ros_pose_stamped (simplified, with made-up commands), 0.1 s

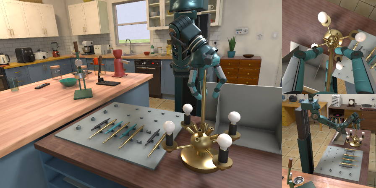R 583 228 273, 5 13 -99, -16 -98 -14, 40, tips 0 -28 152, 24 14 152, -25 14 152. Base. Camera 1201 335 481, -82 -48 -31, -49 87 -6
pose: {position: {x: 0.5828, y: 0.2284, z: 0.2735}, orientation: {x: -0.994, y: 0.081, z: -0.019, w: 0.068}}
gripper: {position: 0.0398}
thumb: {thumb_x: 0.0000, thumb_y: -0.0280, thumb_z: 0.1522}
index: {index_x: 0.0244, index_y: 0.0141, index_z: 0.1523}
middle: {middle_x: -0.0247, middle_y: 0.0143, middle_z: 0.1522}
base: {forward: 0.0000, left: 0.0000, turn_left: 0.000}

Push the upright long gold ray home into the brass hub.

pose: {position: {x: 0.5825, y: 0.2293, z: 0.2613}, orientation: {x: -0.994, y: 0.093, z: -0.014, w: 0.065}}
gripper: {position: 0.0397}
thumb: {thumb_x: 0.0000, thumb_y: -0.0280, thumb_z: 0.1523}
index: {index_x: 0.0240, index_y: 0.0144, index_z: 0.1523}
middle: {middle_x: -0.0244, middle_y: 0.0142, middle_z: 0.1521}
